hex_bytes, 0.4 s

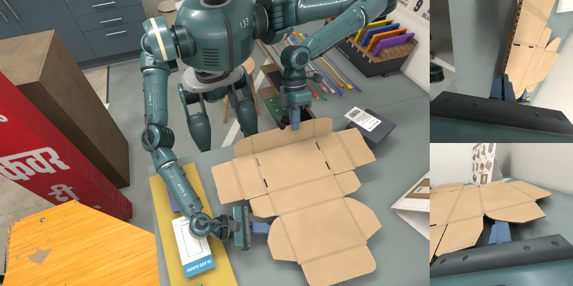R 115 689 183, 97 23 1, 1 0 -100, 0. L 211 578 471, 9 89 -44, 19 -45 -87, 3. Base. Camera 724, -6 81 58, 100 7 0

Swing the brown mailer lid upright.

800800800800800800F75802626AC5800800800F80800800800
